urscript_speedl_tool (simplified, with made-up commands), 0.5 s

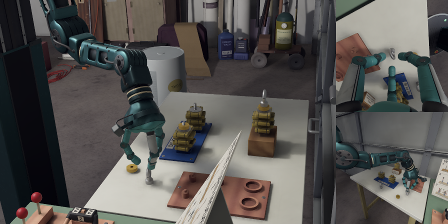R -82 577 985, 0 100 0, -38 0 92, 34, tips 0 -25 152, 22 13 152, -22 12 152. Base. Camera 647, -2 42 91, 100 5 0

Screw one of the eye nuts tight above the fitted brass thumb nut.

speedl(in_tool([-0.002, 0.002, 0.043, 0.00, 0.00, -0.02]), a=5)
rq_move(196)
set_thumb([0.000, 0.000, 0.000])
set_index([0.000, 0.000, 0.000])
set_middle([0.000, 0.000, 0.000])
set_base([0.000, 0.000, 0.000])
